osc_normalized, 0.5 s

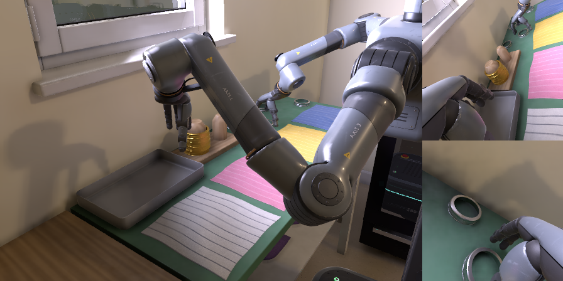R 528 -227 811, 2 -1 -100, 95 -30 2, 91, tips 17 -7 123, 28 100 125, 6 101 124, -13 40 66. L 448 392 1005, 0 -1 -100, -60 80 -1, 96, tips 17 13 122, 29 -106 123, 6 -107 125, -18 -107 121. Base. Camera -34 967 1344, 52 -74 -43, -83 -56 -3

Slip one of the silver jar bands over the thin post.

[0.002, 0.001, -0.073, 0.000, 0.000, 0.000, -0.88, 0.000, 0.000, 0.000, 0.000, 0.000, 0.000, 0.000, 0.000, 0.000, 0.000, 0.000, 0.000, 0.000, 0.000, 0.000, 0.000, 0.000, 0.000, -1.00, 0.000, 0.000, 0.000, 0.000, 0.000, 0.000, 0.000, 0.000, 0.000, 0.000, 0.000, 0.000, 0.000, 0.000, 0.000]
